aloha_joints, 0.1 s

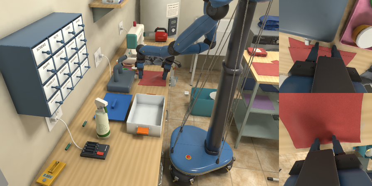R joints -29 -17 110 -5 -83 27, 342 -91 19, 20 1 -98, 5 -100 0, 44. L joints -34 34 46 0 -80 37, 529 -82 16, 0 0 -100, 5 -100 0, 44. Torso joints 830. Base. Camera 271 1453 884, 14 -82 -55, -99 -17 0
[-0.587, 0.591, 0.801, -0.004, -1.394, 0.642, 0.47, -0.514, -0.298, 1.929, -0.091, -1.447, 0.471, 0.47, 0.830, 0.000, 0.000, 0.000]

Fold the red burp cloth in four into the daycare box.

[-0.587, 0.601, 0.767, -0.004, -1.368, 0.642, 0.47, -0.512, -0.296, 1.913, -0.091, -1.432, 0.472, 0.47, 0.830, 0.000, 0.000, 0.000]
